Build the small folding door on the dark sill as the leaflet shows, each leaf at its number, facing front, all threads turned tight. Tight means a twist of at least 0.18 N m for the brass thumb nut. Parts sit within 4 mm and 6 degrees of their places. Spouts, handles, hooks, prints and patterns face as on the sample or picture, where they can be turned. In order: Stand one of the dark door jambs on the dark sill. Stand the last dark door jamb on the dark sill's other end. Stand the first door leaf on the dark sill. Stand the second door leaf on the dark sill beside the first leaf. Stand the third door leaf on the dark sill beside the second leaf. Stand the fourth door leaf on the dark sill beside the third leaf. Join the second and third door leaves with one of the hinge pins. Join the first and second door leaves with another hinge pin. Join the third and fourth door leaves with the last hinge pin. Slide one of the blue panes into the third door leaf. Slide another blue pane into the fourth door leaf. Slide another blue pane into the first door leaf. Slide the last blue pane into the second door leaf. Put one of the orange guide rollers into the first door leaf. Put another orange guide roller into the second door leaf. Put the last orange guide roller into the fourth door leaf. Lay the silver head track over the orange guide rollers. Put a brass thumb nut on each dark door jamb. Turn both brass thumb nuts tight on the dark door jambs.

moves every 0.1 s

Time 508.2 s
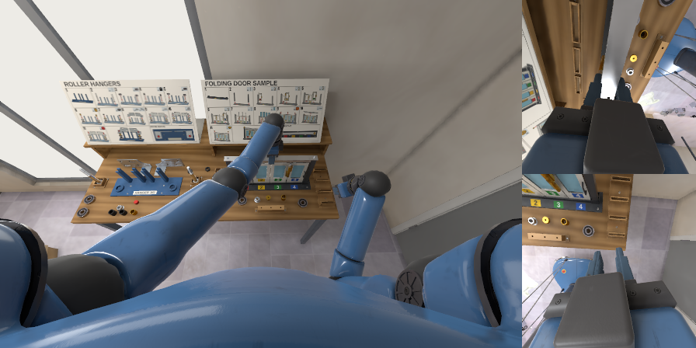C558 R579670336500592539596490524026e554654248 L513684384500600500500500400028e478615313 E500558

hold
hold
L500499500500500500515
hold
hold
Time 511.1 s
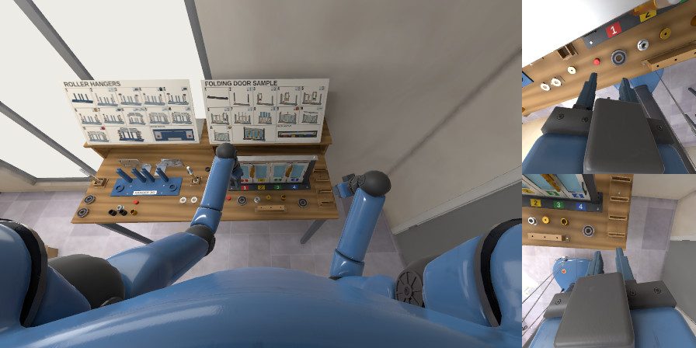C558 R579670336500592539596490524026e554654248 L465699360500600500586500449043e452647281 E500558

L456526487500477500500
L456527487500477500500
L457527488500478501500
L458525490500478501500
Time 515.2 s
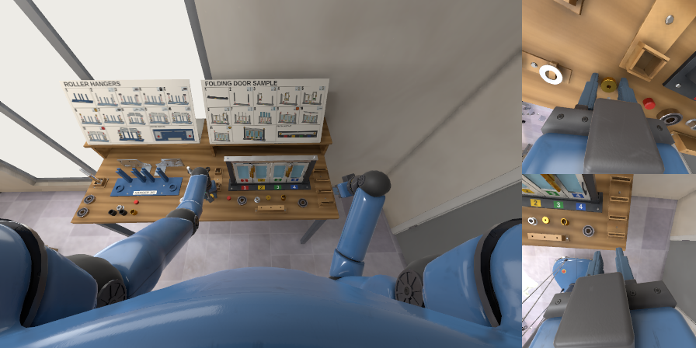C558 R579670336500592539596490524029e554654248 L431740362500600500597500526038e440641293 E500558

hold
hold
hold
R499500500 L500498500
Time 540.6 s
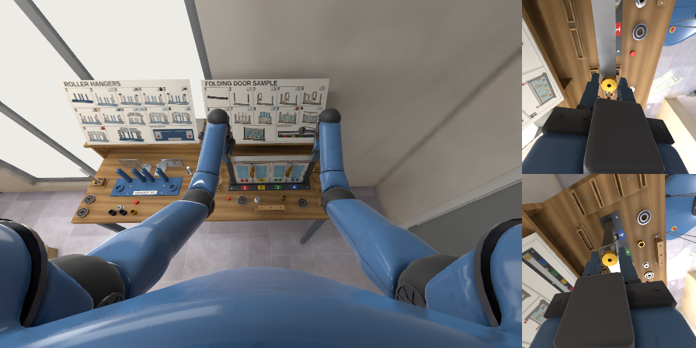C558 R564679385501600500491501400035e558631306 L461679384499600500487500401036e452632305 E500558

R500500500500446500500 L500499500500446500500
R500500500499446500500 L500500499500446500500
R500499500499445500500 L500500499501445500500
R500499499500446500500 L500500500501446500500
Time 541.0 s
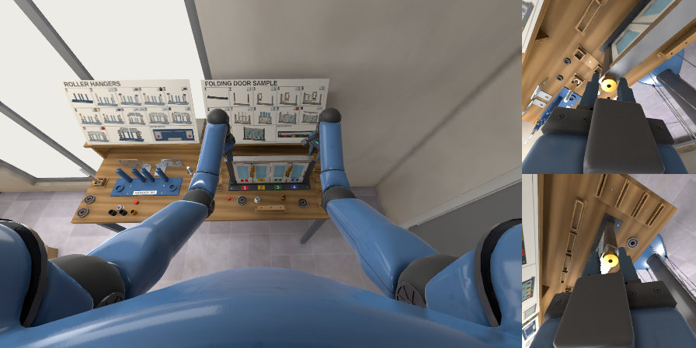C558 R564679385500600500559500419035e558631306 L461679384500600500555500417036e452632305 E500558

R500499499500446500500 L500499500500446500500
R500500500500446500500 L500499499500446500500
R500500500500446500500 L500500499500446500500
R500500500500446499500 L500500500500446500500
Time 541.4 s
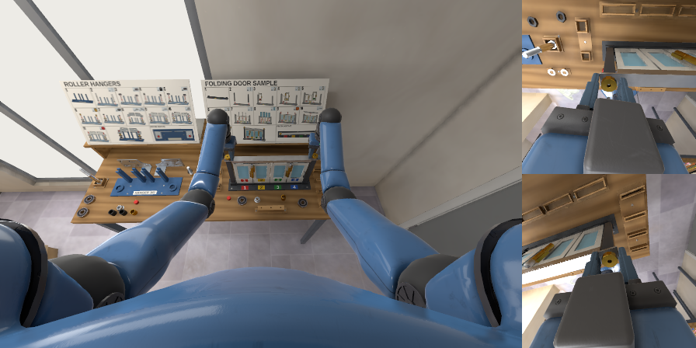C558 R564679385500600500600500499035e558631306 L461679384499600500600501494036e452632305 E500558

R500499500500446499500 L500499500500446500500
R499499499500445500500 L500499500500446500500
R500499499500446500500 L500500500501446500500
R500500500500446500500 L500500500501445500500
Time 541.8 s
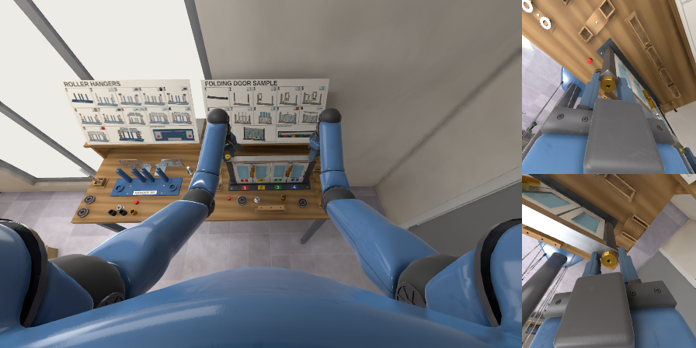C558 R564679385500600500569500572035e558631305 L461678384499600500572500569036e452632305 E500558

R500500500500446500500 L500500499500446499500
R500500500500446499500 L500499499500446499500
R500500499500446499500 L500499500500446500500
R500499499500446500500 L500500500500446500500
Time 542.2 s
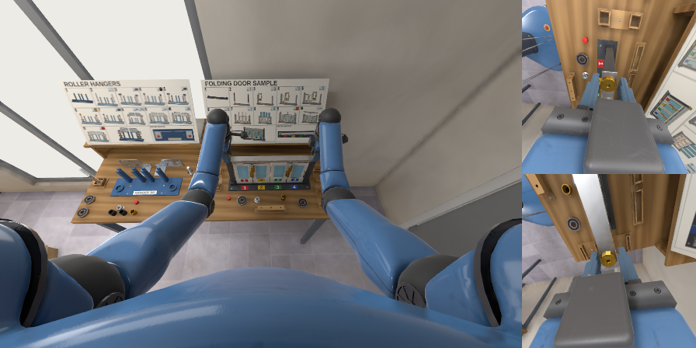C558 R564679385501600501494500600035e558631305 L461678384500600500498500600036e452632305 E500558

R500499500500446500500 L500500500500446500500
R500500500500446500500 L500500499500446500500
R500500500500446500500 L500499500500446500500
R500499500500449499500 L500499500500449500500
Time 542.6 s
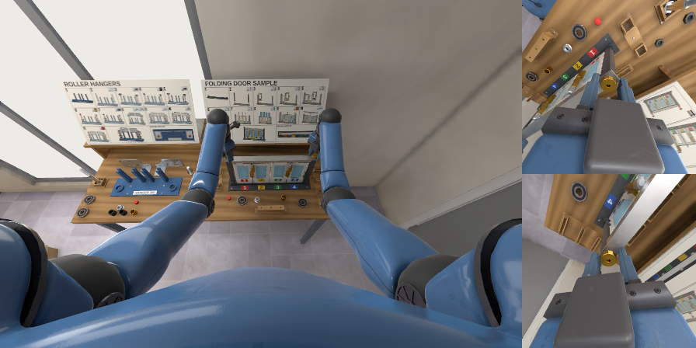C558 R564679385500600500423500564035e558631306 L461679384500600500426500567036e452632305 E500558

R500499500500468499500 L500499500500468500500
R500500499500489500500
hold
L500500499
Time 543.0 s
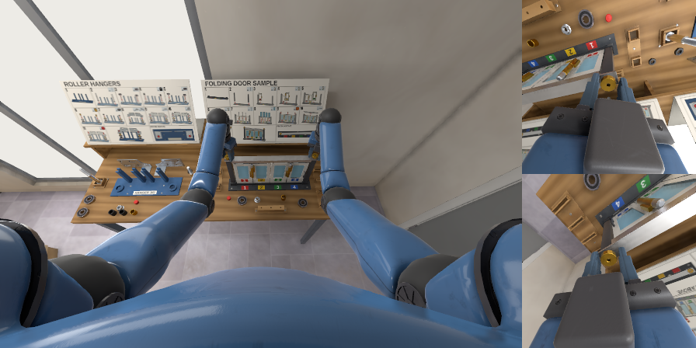C558 R564679385500600501408500539035e558631305 L461678384500600500410500544036e452632305 E500558

R500499500500500500465 L500500499500500500465
hold
hold
hold
hold
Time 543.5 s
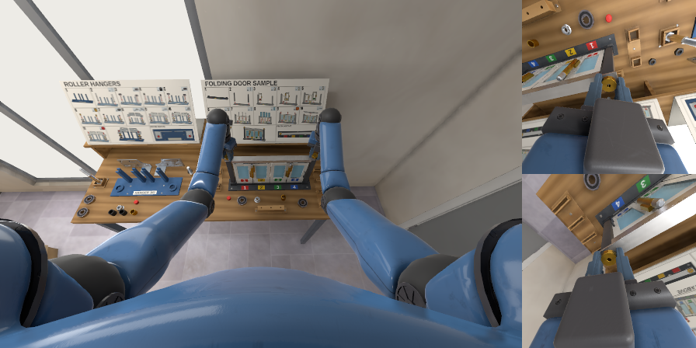C558 R564679385500600500408500539027e558631306 L461679384500600500410500543027e452632305 E500558

hold
hold
R500500500 L500500500
R500501500500504500500 L500500500500504500500
R500501500500523500500 L500500500500523500500
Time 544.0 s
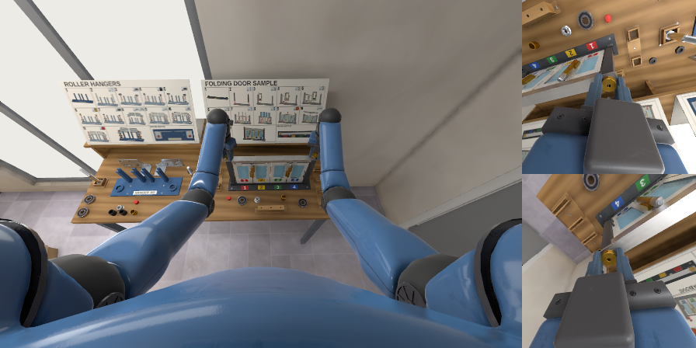C558 R564679385500600500411500546027e558631306 L461679384500600500413500550027e452632305 E500558

R500501500500543500500 L500500500500543500500
R500501500500552500500 L500500500500552500500
R499501500500554500500 L500500500500554500500
R499501500501555501500 L500500500500554500500
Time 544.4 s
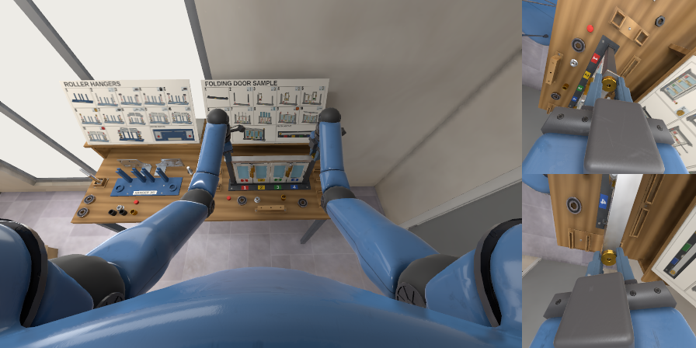C558 R564679385501600500469500595027e558631306 L461679384500600500473500596027e452632305 E500558

R500501500501554501500 L500500500500554500500
R500501500501554500500 L500500500500554500500
R500501500500554500500 L500500500500554500500
R500501501500554500500 L500500500500554500500
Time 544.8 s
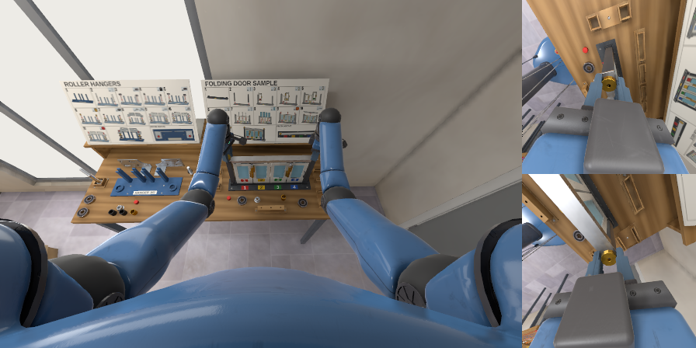C558 R564679385501600500549500587027e558631306 L462679384500600500552500585027e452632305 E500558

R500501501501554500500 L500500501500554500500
R500501500501554500500 L500500501500554500500
R500501500501555500500 L500500500500554500500
R500501500501554500500 L499500500500554500500
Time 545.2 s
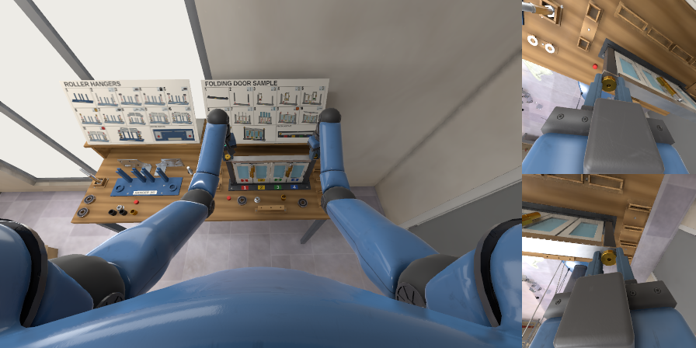C558 R564679385501600500597499523027e558631306 L462679384500600500598500520027e452632305 E500558

R500501501501554500500 L499500500500555500500
R500501501500554500500 L500500500500554500500
R500500500500554501500 L500500500500554501500
R500500500501554501500 L500500500500554501500
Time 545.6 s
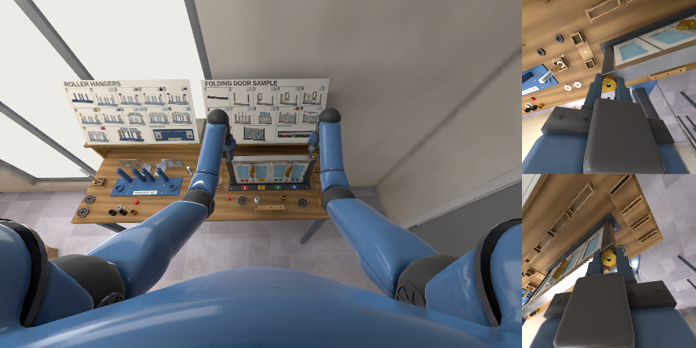C558 R564679385501600500584500445027e558631306 L461679384500600500581500441027e452632305 E500558

R500500500501555500500 L500500500500554500500
R500500500500554500500 L500500500500554500500
R500500500501554501500 L500500500500554500500
R500500500501554501500 L500500500500554501500
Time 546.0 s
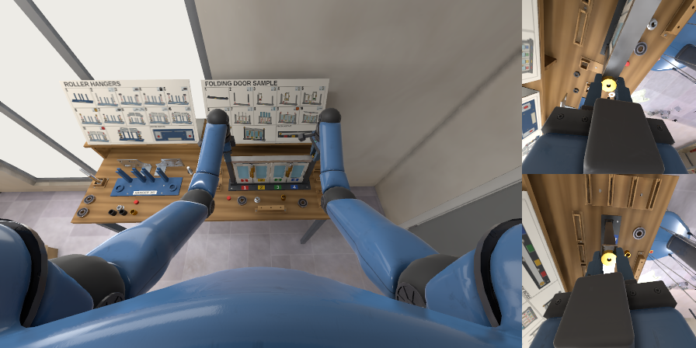C558 R564679385500600500516500401027e558631306 L462679384500600500512500401027e452632305 E500558

R500500501501554500500 L500500500500554501500
R500500501501554500500 L500500500500555500500
R500500501501554500500 L499500500500554500500
R500500500501555500500 L500500500500554500500
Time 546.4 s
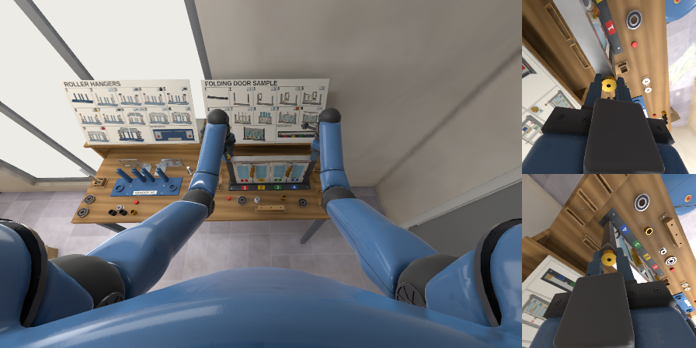C558 R564679385500600500439500421027e558631306 L461679384500600500436500423027e452632305 E500558

R500500500501554500500 L500500500500554500500
R500500500501554500500 L500500500500555500500
R500500500500550500500 L500500500500551500500
R500500500500532500500 L500500500500531500500
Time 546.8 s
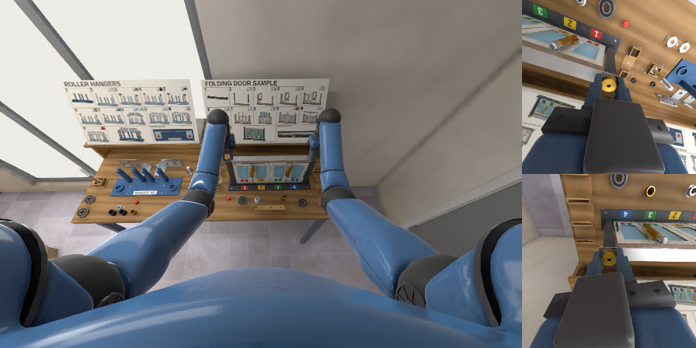C558 R564679385500600500401500484027e558631306 L461679384500600500401500489027e452632305 E500558

L500500500500511501500
hold
hold
R500500500500500500510 L499500500500500500510
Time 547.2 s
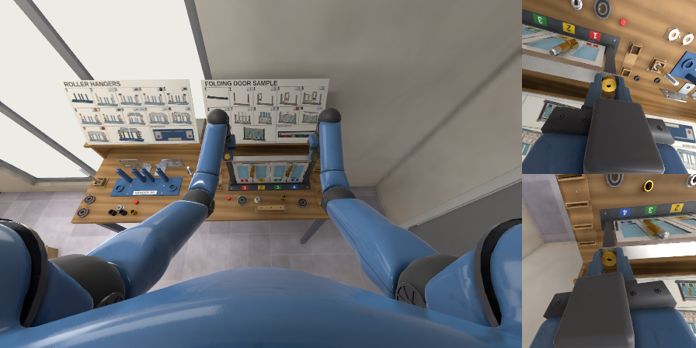C558 R564679385500600500401500488027e558631306 L462679384500600500400500493027e452632305 E500558

R500500500500500500508 L499500500500500500509
hold
hold
hold
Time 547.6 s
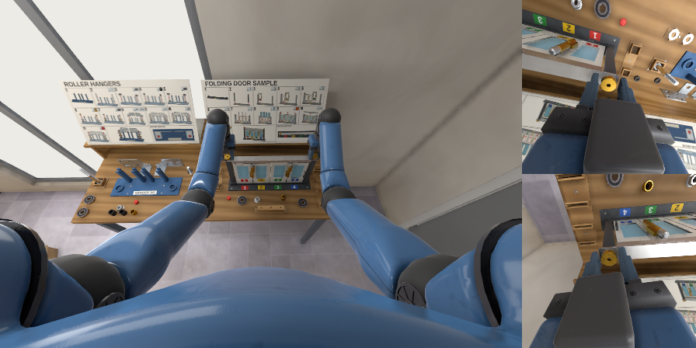C558 R564679385500600500401500488035e558631306 L461679384500600500400500493036e452632305 E500558

hold
R500499499500496500500 L500499499500496500500
R500499499500477500500 L500499499500477500500
R500500500500457500500 L500499500500457500500
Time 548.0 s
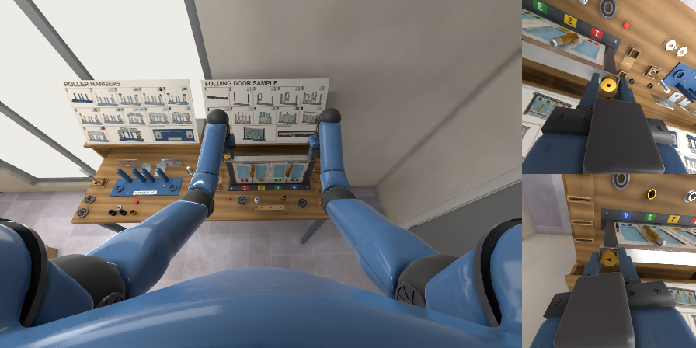C558 R564679385500600500406500465035e558631306 L461679384500600500405500469036e452632305 E500558

R500500500500448500500 L500500500500448500500
R500499500500446500500 L500500500500446500500
R500500500500446500500 L500500500500445500500
R500500500500446500500 L500499500500446500500
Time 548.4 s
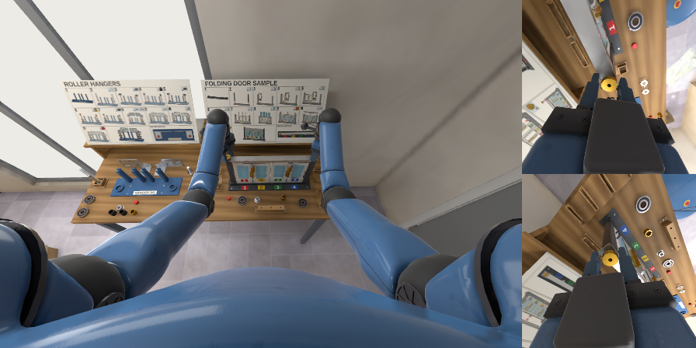C558 R564679385500600500461500408035e558631306 L461679384500600500458500409036e452632305 E500558

R500500499500446500500 L500499499500446500500
R500499499500446500500 L500499499500446500500
R500499499500446500500 L500500500500446500500
R500499500500446500500 L500500500500446500500
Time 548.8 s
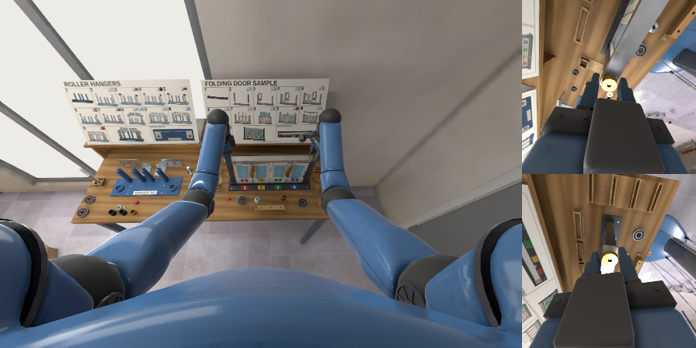C558 R564679385500600500541500409035e558631306 L461679384500600500537500407036e452632305 E500558

R500500500500446499500 L500500500500446500500
R500500500500446499500 L500500500500446500500
R500500500499446500500 L500500499500446500500
R500499500499445500500 L500499499500445500500
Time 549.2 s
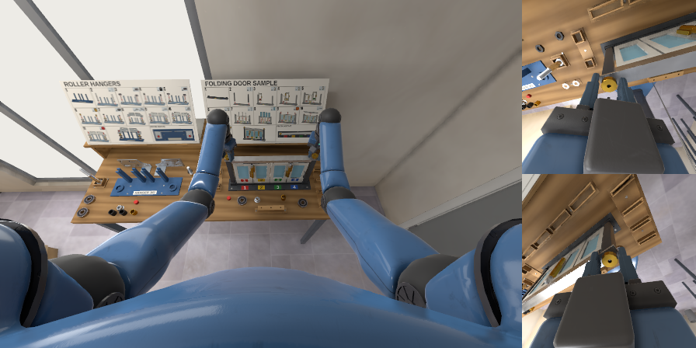C558 R564679385500600500595500468035e558631306 L461679384500600500593500464036e452632305 E500558

R500499500500446500500 L500499500500446500500
R500500499500446500500 L500499500500446500500
R500500499500446500500 L500500500500446500500
R500500500500446500500 L500500500500446500500
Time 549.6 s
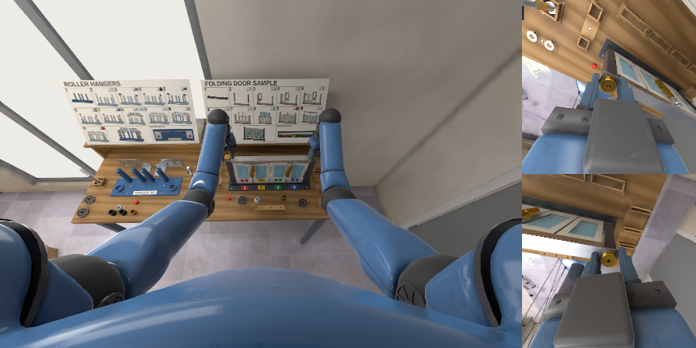C558 R564679385500600500588500548035e558631306 L461679384500600500590500544036e452632305 E500558

R500500500500446500500 L500500499500446500500
R500499500500446500500 L500500499500446500500
R500499499500446499500 L500500500501446500500
R500500499500446499500 L500499500501446500500
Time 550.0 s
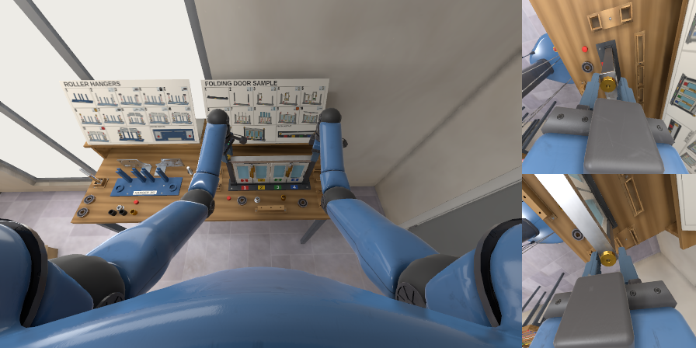C558 R564679385501600500525500597035e558631306 L461679384499600500529500596036e452632305 E500558

R499500500500445500500 L500499499500445500500
R500499500500445500500 L500499500500445500500
R500499500500446500500 L500500500500446500500
R500500500500446500500 L500500500500446500500
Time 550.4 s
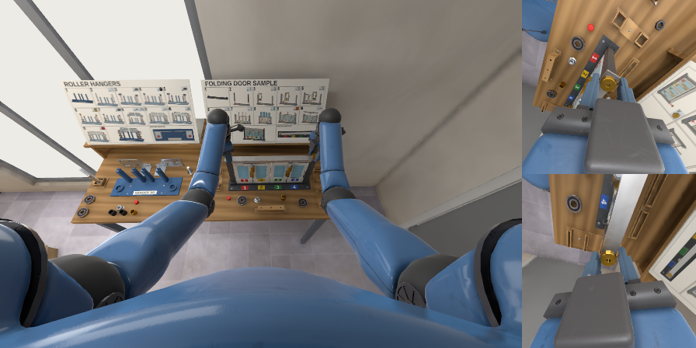C558 R564679385500600500445500584035e558631306 L461679384500600500449500586036e452632305 E500558

R500500500500446500500 L500500500501446500500
R500500499500450500500 L500499500501450500500
R500499499500469500500 L500499499500469500500
R500499499500489500500 L500499499500489500500
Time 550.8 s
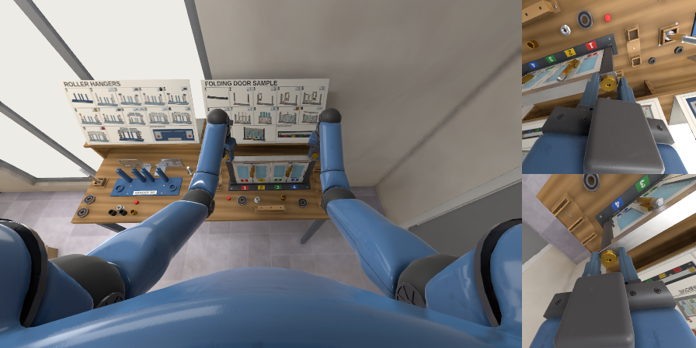C558 R564679385500600500408500540035e558631306 L461679384500600500410500544036e452632305 E500558

R500500500
hold
R500500500500500500465 L500500500500500500465
hold
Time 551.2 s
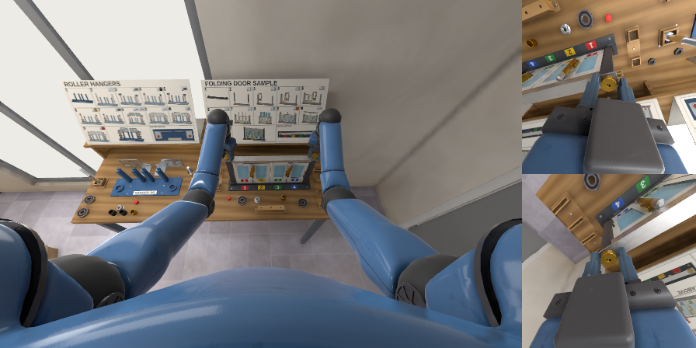C558 R564680385500600500408500539035e558631306 L461679384500600500410500543036e452632305 E500558

hold
hold
hold
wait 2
L500500500
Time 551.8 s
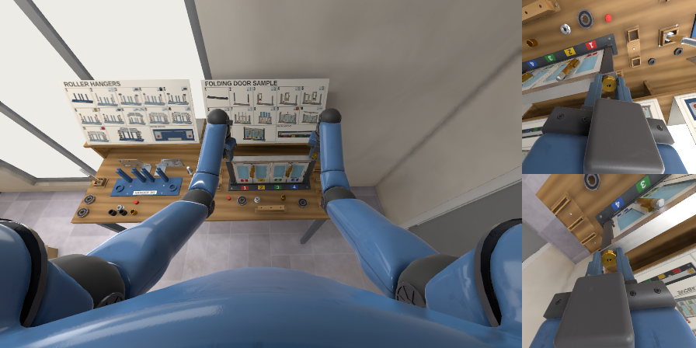C558 R564680385500600500408500539027e558631306 L461679384500600500410500543027e452632305 E500558

R500500500500504500500 L500500500500504500500
R500500500500523500500 L500501500500523500500
R500500500500543500500 L500501500500543500500
R500500500500552500500 L500500499500552500500
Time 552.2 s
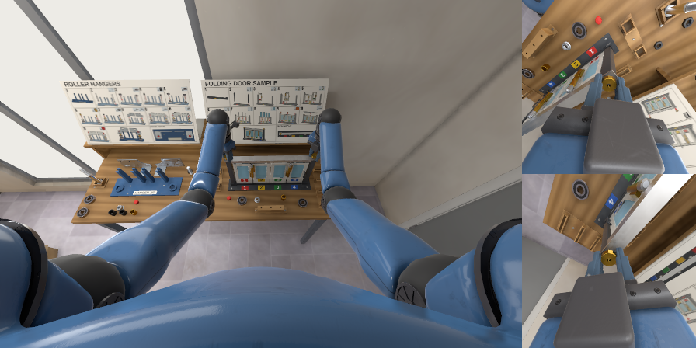C558 R564680385500600500434500575027e558631306 L461679384500600500437500578027e452632305 E500558

R499500500500554500500 L500500500500554500500
R499500500500554500500 L500500500499554500500
R500500500501554500500 L500500500499554500500
R500500500501555500500 L499500499500555500500
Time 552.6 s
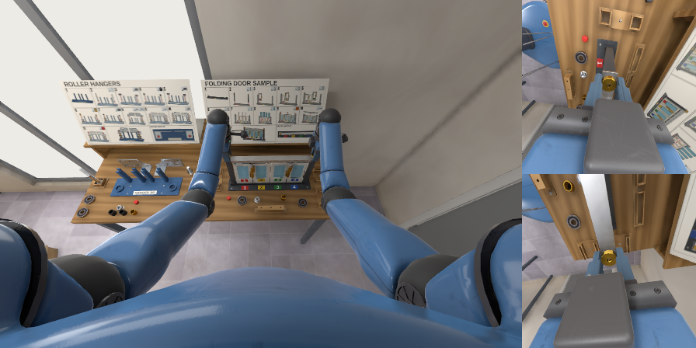C558 R564680385501600500509500600027e558631306 L462679384500600500514500599027e452632305 E500558

R500500500501555500500 L499500499500555500500
R500500501501554500500 L499500500500554501500
R500500501501554500500 L500500500499554501500
R500500501501554500500 L500500500499554501500
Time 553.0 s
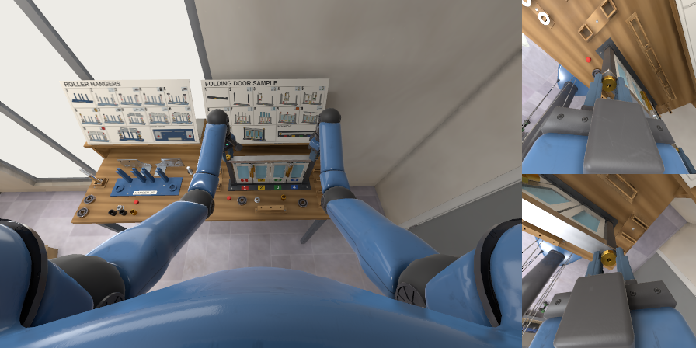C558 R564680385500600500580500561027e558631306 L461679384500600500582500557027e452632305 E500558

R500500500501554500500 L500500500500554501500
R500500500501554500500 L499500500500554501500
R500500500500555500500 L499500500500555501500
R500500500500554500500 L499500500500554501500
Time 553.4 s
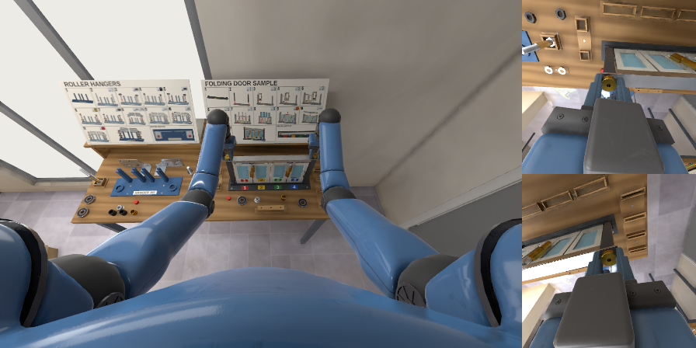C558 R564680385501600500598499483027e558631306 L461679384500600500598500478027e452632305 E500558

R500500500500554500500 L499500500500554501500
R500500500501554501500 L500500500500554501500
R500500500501554501500 L500500500500554501500
R500500500501555500500 L500500500500554501500
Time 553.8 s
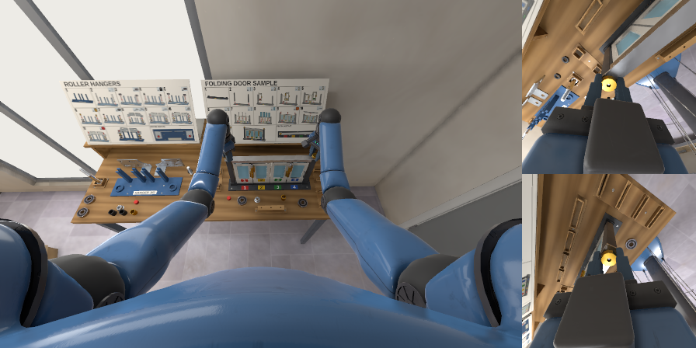C558 R564680385501600500554500416027e558631306 L461679384500600500551500414027e452632305 E500558

R500500500501554500500 L499500500500554501500
R500499500501554500500 L500500500500554500500
R500499501501554501500 L500500500500554500500
R500499501501554501500 L500500500500555500500
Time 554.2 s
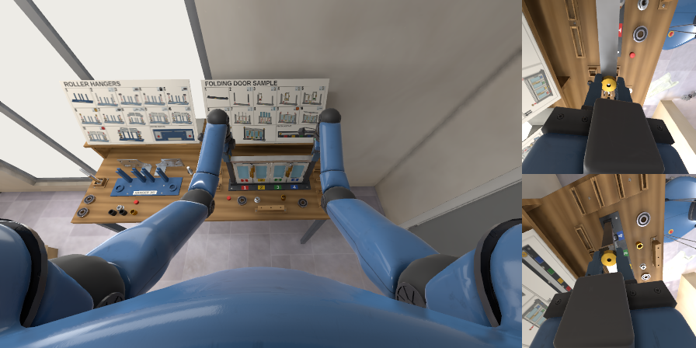C558 R564680385500600500476500403027e558631306 L461679384500600500472500404027e452632305 E500558

R500499500501555500500 L500500500500555500500
R500499500501554500500 L500500500500554500500
R500499500501554500500 L500500500500554500500
R500499500500554500500 L500500500500554500500
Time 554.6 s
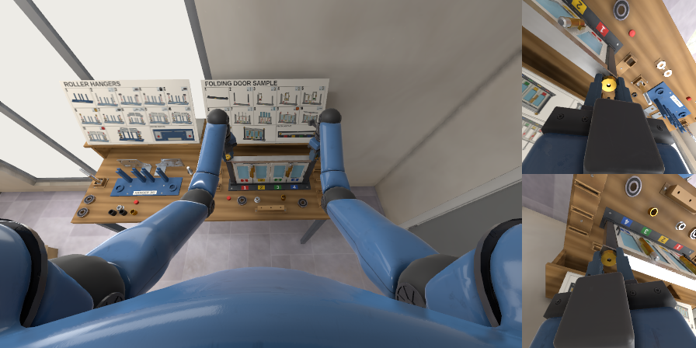C558 R564680385500600500412500452027e558631306 L461679384500600500410500456027e452632305 E500558

R500499500500550500500 L500500499500550500500
R499499500500532500500 L500500499500532500500
hold
hold
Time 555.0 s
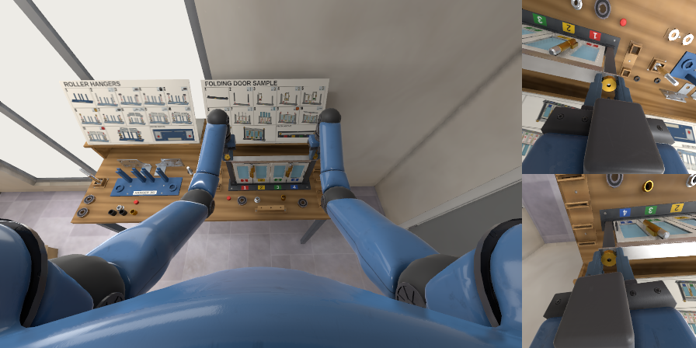C558 R564680385500600500401500488027e558631306 L461679384500600500400500493027e452632305 E500558

hold
R500499500501500500510 L499500500500500500510
R500499500501500500508 L499500500500500500509
R500499500500500500500
hold
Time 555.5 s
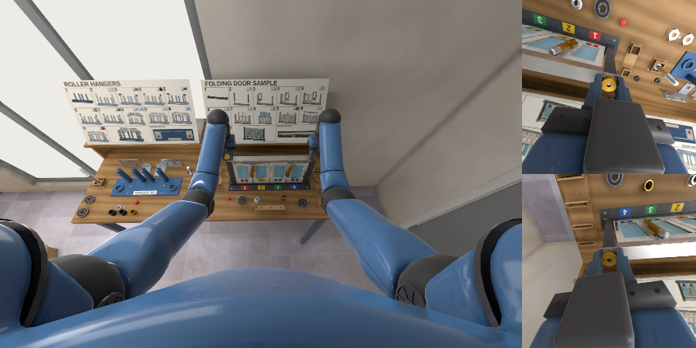C558 R564680385500600500401500488029e558631306 L461679384500600500400500493028e452632305 E500558

hold
R500500499
R500500499500488500500 L501499499500488500500
R500500499500466500500 L501499499500466500500
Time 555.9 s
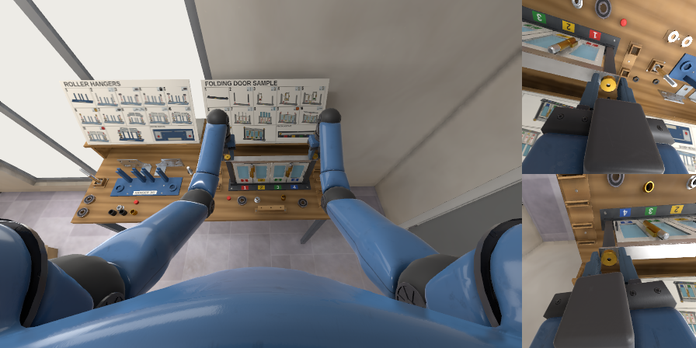C558 R564680385500600500402500481035e558631306 L461679384500600500401500485036e452632305 E500558

R500500499500451500500 L500499500500451500500
R500500500500447500500 L500500500500447500500
R500499500500446500500 L500500500500446500500
R500499500500446500500 L500500500500446500500
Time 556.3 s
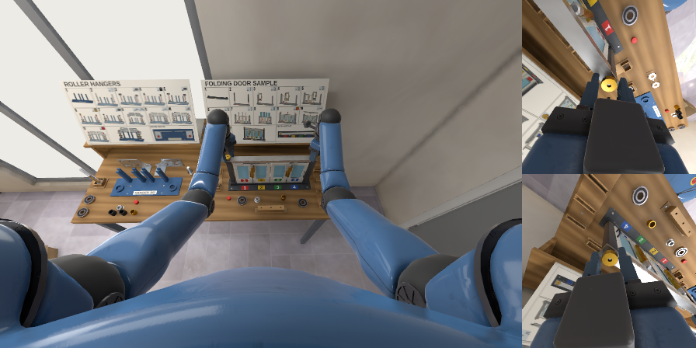C558 R564680385500600500443500418035e558631306 L461679384500600500439500420036e452632305 E500558

R500500499500445500500 L500499500500445500500
R500500499500446499500 L500499499500446500500
R500499500500446499500 L500499499500446500500
R500499500500446500500 L500500499500446500500
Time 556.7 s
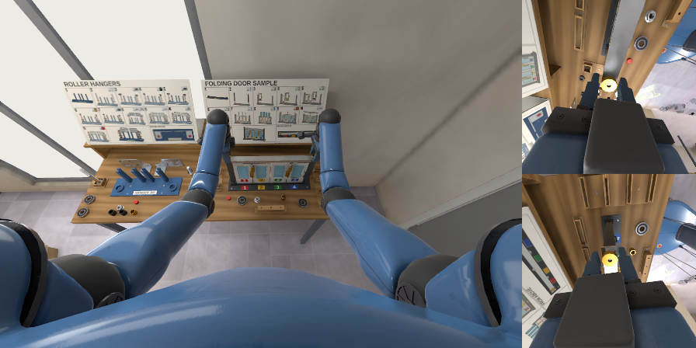C558 R564680385501600501522500402035e558631305 L461679384500600500518500402036e452632305 E500558

R500500500499446500500 L500500500500446500500
R500500500499446500500 L500500500500446500500
R500499500500446500500 L500499500500446500500
R500500499500446500500 L500499500500446500500
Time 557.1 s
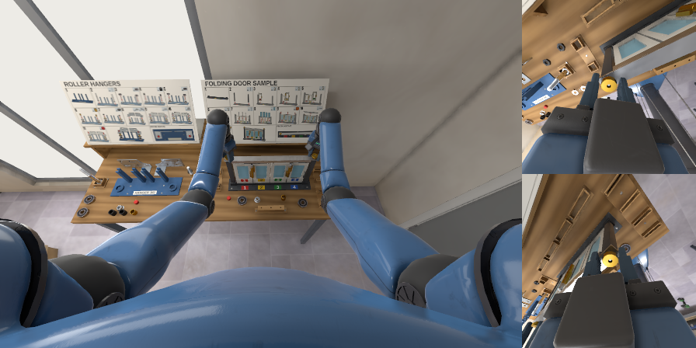C558 R564680385500600500586500449035e558631306 L461679384500600500584500446036e452632305 E500558

R500500499500446500500 L500500500500446500500
R500500500500445500500 L500500499500445500500
R500499500500446499500 L500499499500446500500
R500499500500446499500 L500499500500446500500
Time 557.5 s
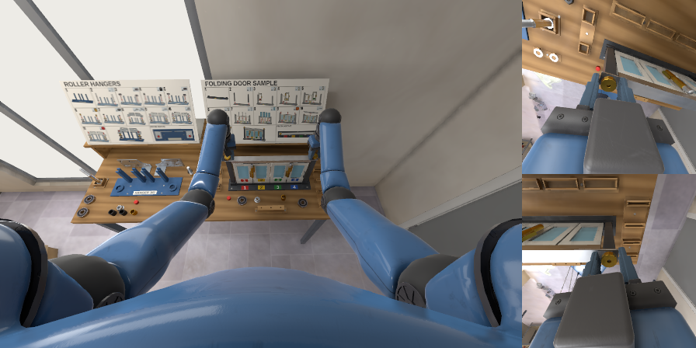C558 R564680385500600500596499529035e558631306 L461679384500600500597500525036e452632305 E500558

R500500499500446500500 L500500500500446500500
R500500499500446500500 L500500500500446500500
R500500500500445500500 L500500500500446500500
R500499500500446500500 L500499500501446500500
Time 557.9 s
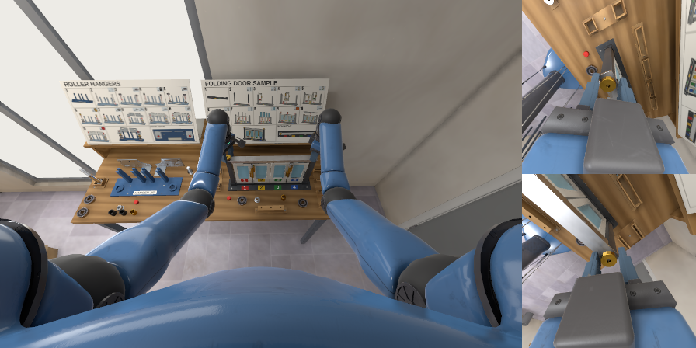C558 R564680385500600500544500590035e558631305 L461679384500600500548500588036e452632305 E500558

R500499500500446499500 L500499499501445500500
R500500499500446499500 L500500499500446500500
R499500499500446500500 L500500500500446500500
R500499500500446500500 L500500500500446500500
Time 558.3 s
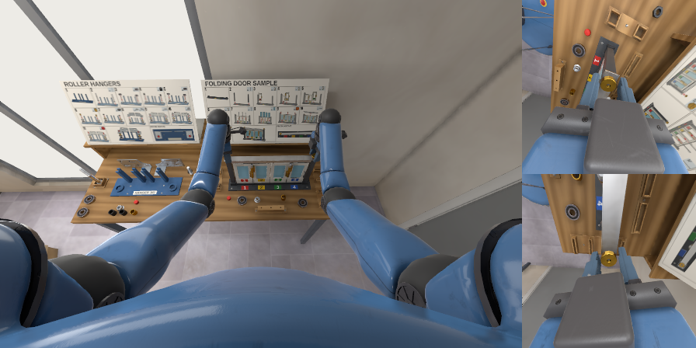C558 R564680385500600500474500596035e558631305 L461679384500600500478500598036e452632305 E500558

R500499500500446500500 L500500500500446500500
R500500500500446499500 L500499500500446500500
R500500500500458499500 L500499500501458500500
R500500500500480500500 L500499499501480500500
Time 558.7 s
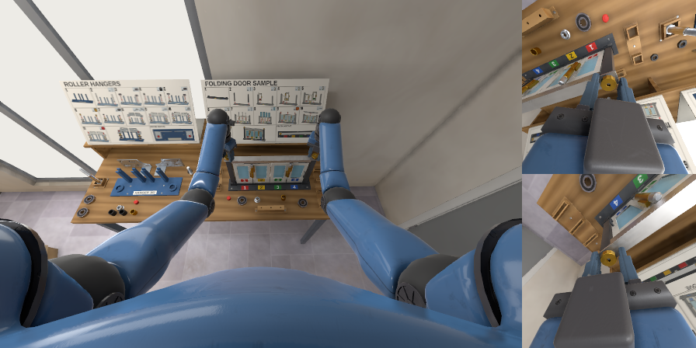C558 R564680385501600501410500544035e557631305 L461679384500600500412500547036e452632305 E500558

R500499499500495500500 L500500499500495500500
hold
R500500500
R500500500500500500465 L500500500500500500465
hold
